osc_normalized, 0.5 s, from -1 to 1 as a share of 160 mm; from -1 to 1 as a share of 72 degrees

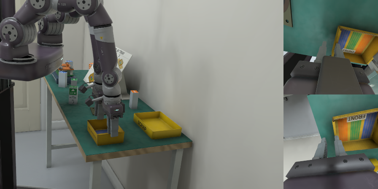R 446 -241 862, 9 0 -100, -46 89 -4, 25. L 367 -87 862, -2 4 -100, 46 -89 -4, 28. Base. Camera 539 -1290 1367, 0 95 -31, 99 3 10

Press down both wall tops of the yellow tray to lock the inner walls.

[0.002, 0.010, 0.053, 0.002, 0.003, 0.000, 0.52, 0.010, -0.006, 0.056, 0.000, 0.000, 0.000, 0.47, 0.000, 0.000, 0.000]
